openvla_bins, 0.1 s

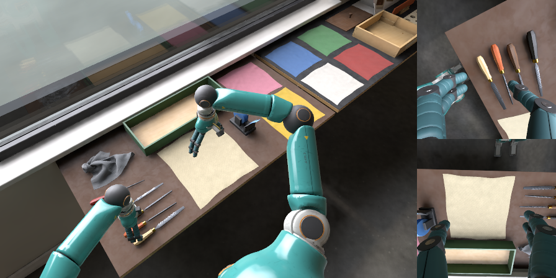R -3 8 1082, 2 60 80, -73 55 -40, 126, tips 0 -75 146, 12 74 147, -12 74 147. L -259 310 1021, 3 60 80, -22 -77 60, 72, tips 0 47 146, 12 -42 147, -12 -42 147. Base. Camera 1119, -2 -60 -80

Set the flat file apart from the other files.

128 128 128 128 128 128 255 128 128 128 128 128 128 128 128 128 130 130 132 128 122 120 128 128 131 128 128 128 128 128 128 128 128 128 128
